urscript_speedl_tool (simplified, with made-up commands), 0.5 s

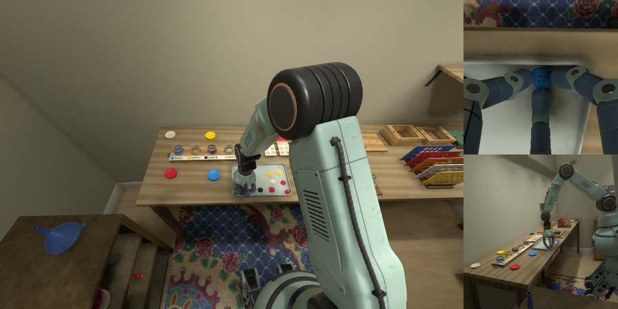R 52 715 354, 0 100 -8, -88 3 47, 15, tips 0 -17 147, 16 10 147, -9 5 146. Base. Camera 734, 0 79 62, 100 0 0

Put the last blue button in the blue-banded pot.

speedl(in_tool([0.003, -0.001, -0.018, 0.00, 0.00, 0.00]), a=5)
rq_move(255)
set_thumb([0.000, 0.012, -0.005])
set_index([-0.015, -0.009, -0.007])
set_middle([0.006, -0.004, -0.006])
set_base([0.000, 0.000, 0.000])
